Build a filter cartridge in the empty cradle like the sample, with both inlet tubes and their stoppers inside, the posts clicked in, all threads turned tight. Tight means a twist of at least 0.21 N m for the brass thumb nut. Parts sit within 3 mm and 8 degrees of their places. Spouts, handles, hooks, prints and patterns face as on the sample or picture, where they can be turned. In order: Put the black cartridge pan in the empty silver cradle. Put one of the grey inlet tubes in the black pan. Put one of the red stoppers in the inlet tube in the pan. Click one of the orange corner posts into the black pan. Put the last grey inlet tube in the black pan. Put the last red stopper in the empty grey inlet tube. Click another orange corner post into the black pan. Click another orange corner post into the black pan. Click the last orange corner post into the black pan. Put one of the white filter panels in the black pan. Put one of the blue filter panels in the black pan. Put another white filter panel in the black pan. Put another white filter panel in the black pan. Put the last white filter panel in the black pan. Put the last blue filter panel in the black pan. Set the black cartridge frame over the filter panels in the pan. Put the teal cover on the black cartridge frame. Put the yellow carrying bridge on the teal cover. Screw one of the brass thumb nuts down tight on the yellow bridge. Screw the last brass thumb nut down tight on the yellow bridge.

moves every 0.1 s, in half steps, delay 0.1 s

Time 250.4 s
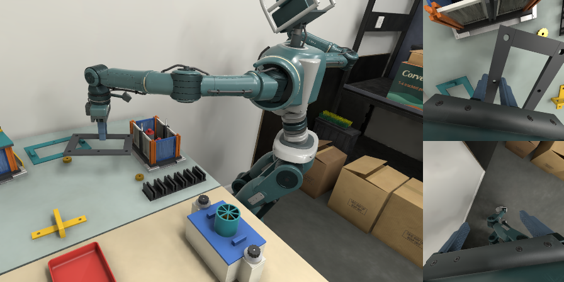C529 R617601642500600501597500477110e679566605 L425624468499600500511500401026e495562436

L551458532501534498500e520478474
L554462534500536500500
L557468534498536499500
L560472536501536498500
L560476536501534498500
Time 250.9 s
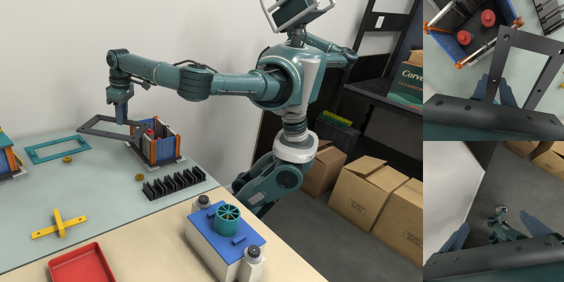C529 R617601642500600501597500477110e679566605 L440613477499600500477499403026e500558429

L562482537500534500500
L564484538500536500500
L562490537501536498500
L564494538499536497500
L563500539498536499500
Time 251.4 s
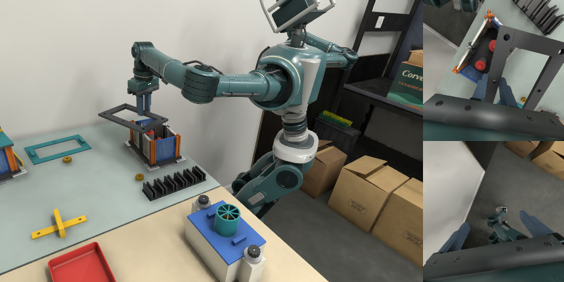C529 R617601642500600501597500477110e679566605 L457609487500600500445500416026e503558426

L561508538500536500500
L553518532501532498500e500498500
L543522525501530498500e499498502
L529520517500522500500
L515516509500512500500
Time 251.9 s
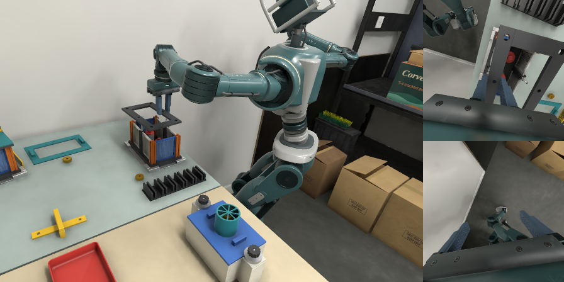C529 R617601642500600501597500477110e679566605 L471612495500600500424500436026e502558426

L507508504
L502502501
hold
hold
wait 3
L502506497498502503500
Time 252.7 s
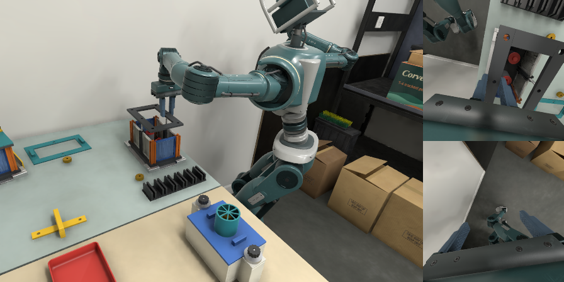C529 R617601642500600501597500477110e679566605 L473615497500600500420500440026e502558427

L503510495496502507500
L502508497
L501506498
L500504500
L500504500
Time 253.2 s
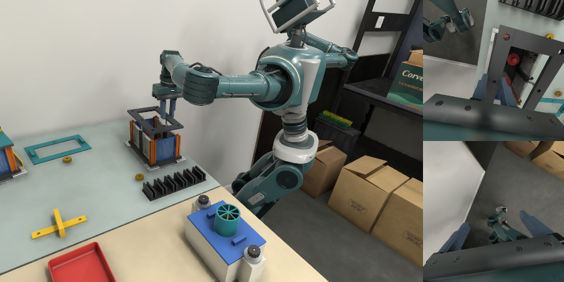C529 R617601642500600501597500477110e679566605 L473617496498600498420497440026e502559426

L500504500
L500506500
L500506500
L500506500
L500504500
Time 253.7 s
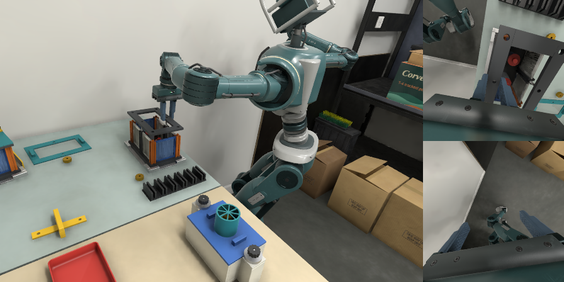C529 R617601642500600501597500477110e679566605 L473618496498600498420497440026e502559426

hold
hold
L500508500
L500518500
L500524500
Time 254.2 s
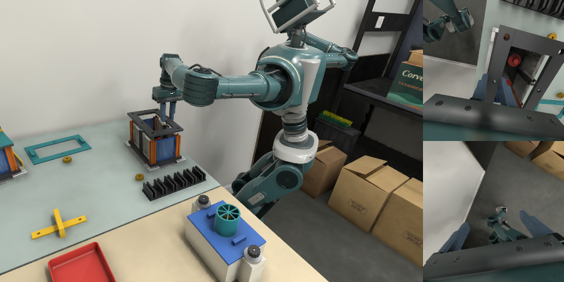C529 R617601642500600501597500477110e679566605 L473621496498600498420497440026e502560426

L500522500
L500518500
L500514500
L500508500
hold
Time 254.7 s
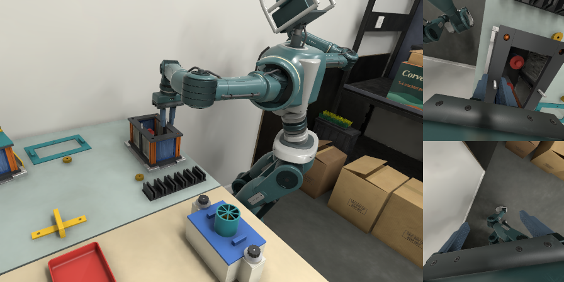C529 R617601642500600501597501477110e679566605 L473625496498600498420497440026e502561426

L498506499
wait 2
L498504499
L500502500500500500512
hold
L500500500
hold
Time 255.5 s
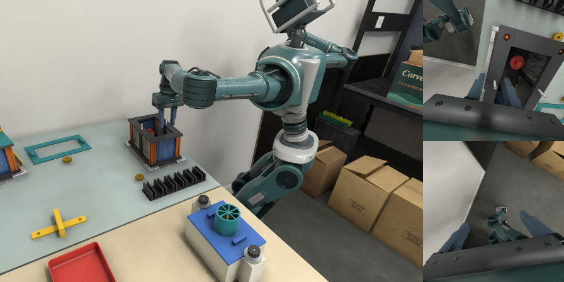C529 R617601642500600501597501477110e679566605 L473625496498600498420497440038e502561426

hold
hold
L497486501
L495468501501500498500
L481454505502500497500
L465446507
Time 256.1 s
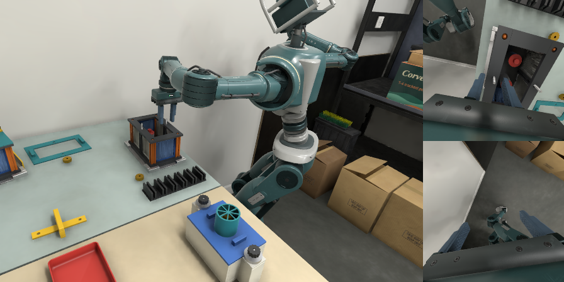C529 R617601642500600501597501477110e679566605 L471619496499600499420499440038e502560427

L448446509e485472526
L437452512
L437464512501500498500
L443476510
L459488506
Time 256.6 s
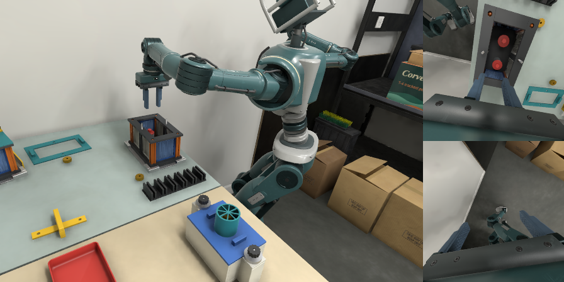C529 R617601642500600501597500477110e679566605 L456607499500600500420500440038e496555435

L476494505
L489498503
hold
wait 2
B502502500
B509508500
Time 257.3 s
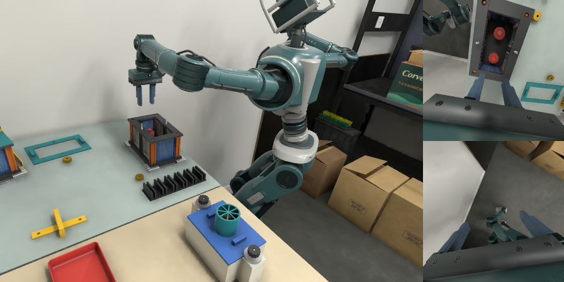C529 R617601642500600501597501477110e679566605 L452606500500600500420500440038e495554437

B519517500
B528524500
B533528500
B533528499
B531526499
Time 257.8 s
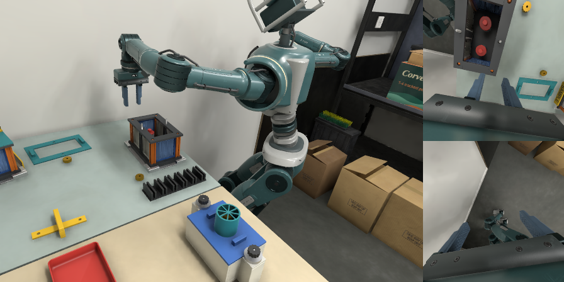C529 R601601637500600501597501477110e661566599 L436606494500600500420500440038e477554431

B524521500
B515513500
hold
hold
hold
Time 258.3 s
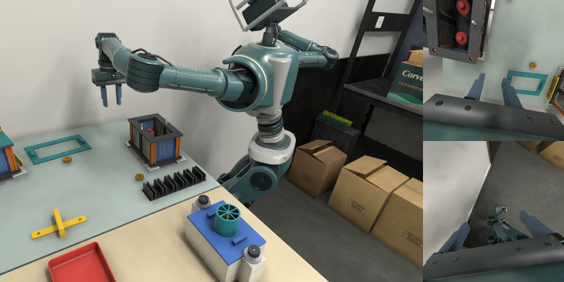C529 R589601633500600501597500477110e652566596 L424607491500600500420500440038e467554428

hold
hold
hold
hold
L486508501
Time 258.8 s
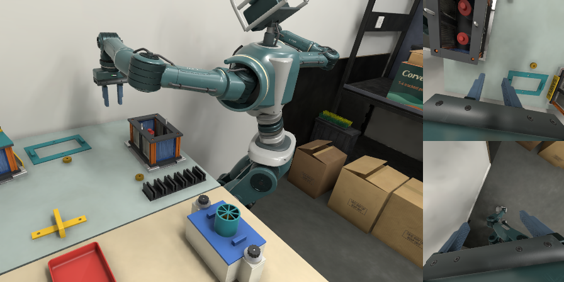C529 R590601634500600501597501477110e652566596 L425606491500600500420500441038e468554428

L467516504500498500500
L452528507500496500500
L445538507500496500492
L440550507500494500500
L435558508500494500500
